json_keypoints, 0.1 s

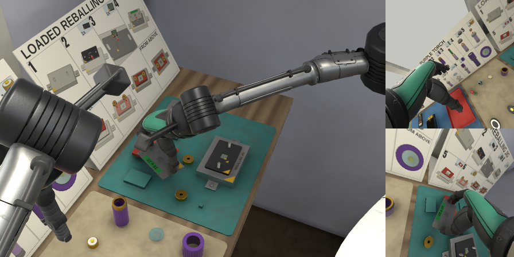R 545 -299 889, 1 -4 -100, 93 -37 2, 72, tips 13 4 124, 24 89 126, 7 92 125, -10 43 56, -22 41 51. L 521 26 1103, 0 0 -100, -100 0 0, 96, tips 15 12 123, 21 -106 124, 4 -106 125, -13 -107 122, -28 -104 102. Base. Camera 219 187 1508, 34 -65 -68, -87 -48 3
{"right": {"points": [543.7, -293.2, 1008.7, 502.2, -281.4, 887.7, 587.0, -315.6, 889.9], "thumb": [13.1, 4.0, 124.4], "index": [24.1, 89.1, 125.6], "middle": [6.8, 92.0, 125.4], "ring": [-10.1, 43.3, 55.8], "little": [-21.9, 40.9, 51.0]}, "left": {"points": [521.2, 25.7, 1223.3, 463.2, 25.6, 1103.3, 579.2, 25.6, 1103.2], "thumb": [15.1, 12.0, 123.1], "index": [21.1, -105.7, 124.2], "middle": [4.0, -106.2, 125.3], "ring": [-12.5, -106.9, 121.6], "little": [-28.1, -104.4, 102.2]}, "base": [0.0, 0.0, 0.000]}

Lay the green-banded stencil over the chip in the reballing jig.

{"right": {"points": [518.3, -319.6, 1007.2, 487.8, -299.9, 886.6, 545.1, -350.6, 888.1], "thumb": [15.6, 27.5, 123.2], "index": [23.4, 78.4, 125.7], "middle": [6.2, 79.9, 124.4], "ring": [-10.2, 43.6, 55.6], "little": [-21.5, 40.9, 51.0]}, "left": {"points": [521.1, 26.0, 1222.5, 463.0, 25.9, 1102.5, 579.0, 26.0, 1102.4]}, "base": [-0.1, 0.0, 0.000]}
